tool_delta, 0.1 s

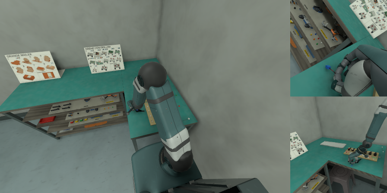R -121 738 491, 2 100 4, -55 -2 84, 0, tips 17 41 108, 20 51 109, 6 43 74. Base. Head -14 49. Camera 746, 0 75 66, 100 0 0

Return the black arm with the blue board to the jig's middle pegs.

R499500499499494491500t500503497i500496497m500500497 B500500500
